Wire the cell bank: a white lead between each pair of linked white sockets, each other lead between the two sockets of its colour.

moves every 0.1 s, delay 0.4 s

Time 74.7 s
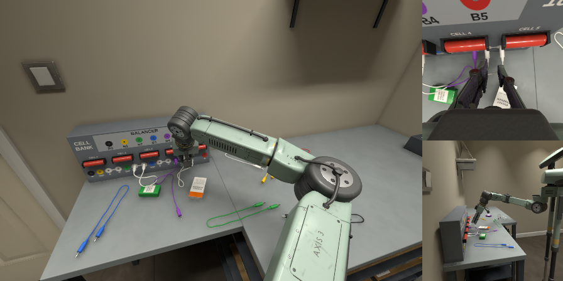C531 R483605387495589546599501510021e565565315

R555492497492540504500e508492489
R557497506493540504500e507496491
R556501513494540505500e503498496
R552504519495540506500e500501500
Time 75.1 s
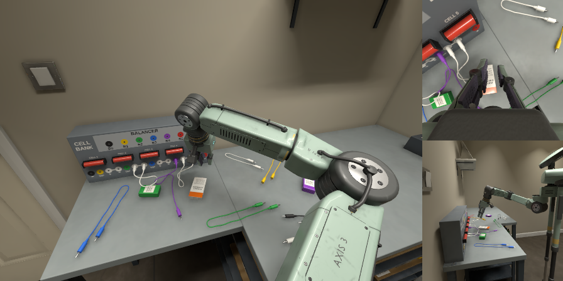C531 R501599379513593536593501463021e569559310

R548507526497540506500e494494504
R542512532498539506500e488497511
R536514537500537507518e484506518
R532517539501536507500
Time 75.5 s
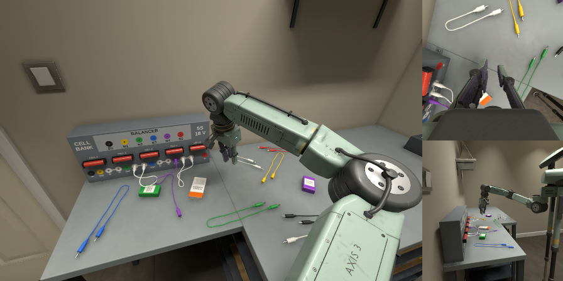C531 R528597381521597513551501414021e572557307

R527517535501531505500
R519517526501522503500
R511517516502514501500
R505516508502506500500
